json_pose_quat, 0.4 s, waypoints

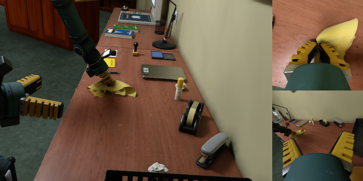R 544 -211 219, 78 62 -13, 61 -79 -8, 87. L 635 308 18, 55 11 -83, 22 -98 1, 1. Camera 711 -714 497, 4 89 -45, 100 0 8
{"right": {"position": [0.544, -0.211, 0.219], "rotation": [0.244, -0.718, -0.217, -0.614], "gripper": 0.087}, "left": {"position": [0.635, 0.308, 0.018], "rotation": [0.027, -0.951, -0.106, -0.290], "gripper": 0.001}}

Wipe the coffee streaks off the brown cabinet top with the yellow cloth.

{"right": {"position": [0.545, -0.210, 0.219]}, "left": {"position": [0.643, 0.359, 0.013], "rotation": [0.045, -0.944, -0.144, -0.293]}}
